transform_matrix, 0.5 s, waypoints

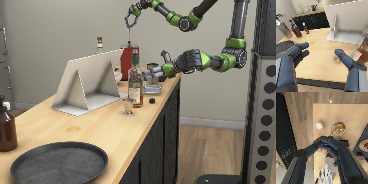R 720 -539 1253, 42 1 -91, -91 -2 -42, 0, tips 0 -4 144, 12 3 146, -12 3 146. L 527 450 1126, 94 0 -34, -9 -96 -26, 68, tips 0 43 145, 12 -42 147, -12 -42 146. Base. Camera 413 1875 1491, 10 -95 -29, -100 -10 -1
right matrix: 0.020 -0.907 0.421 0.720 -1.000 -0.018 0.009 -0.539 -0.001 -0.421 -0.907 1.253; gripper: 0.000; thumb: 0.000 -0.004 0.144; index: 0.012 0.003 0.146; middle: -0.012 0.003 0.146
left matrix: 0.323 -0.088 0.942 0.527 -0.271 -0.963 0.002 0.450 0.907 -0.256 -0.335 1.126; gripper: 0.068; thumb: 0.000 0.043 0.145; index: 0.012 -0.042 0.147; middle: -0.012 -0.042 0.146
base: 0.000 0.000 0.000

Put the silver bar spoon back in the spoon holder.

right matrix: 0.020 -0.906 0.423 0.722 -1.000 -0.017 0.010 -0.538 -0.002 -0.423 -0.906 1.253; thumb: 0.000 0.001 0.142; index: 0.012 0.000 0.144; middle: -0.012 -0.001 0.144
left matrix: 0.330 -0.095 0.939 0.525 -0.261 -0.965 -0.006 0.449 0.907 -0.244 -0.343 1.127; index: 0.012 -0.043 0.147; middle: -0.012 -0.041 0.146
base: 0.000 0.000 0.001
